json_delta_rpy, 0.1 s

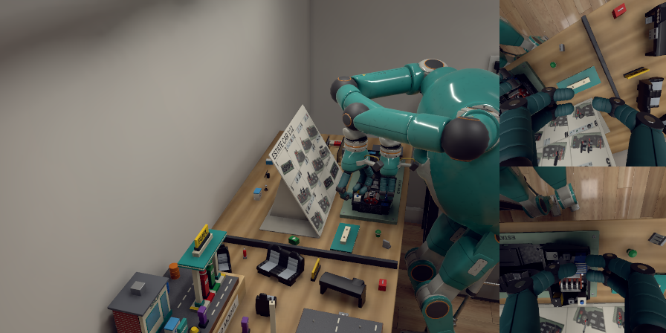R 267 139 878, 0 0 -100, 23 97 0, 11, tips 0 -17 130, 12 11 131, -12 11 131. L 387 290 972, -1 0 -100, 71 70 -1, 23, tips 0 21 129, 12 -19 131, -12 -19 131. Base. Camera 551 1495 1688, 9 -89 -46, -100 -7 -6

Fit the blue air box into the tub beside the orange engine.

{"right": {"position": {"x": 0.2, "y": -0.2, "z": -4.5}, "rotation": {"roll": -0.2, "pitch": 0.0, "yaw": 0.0}, "grip": 0.00}}
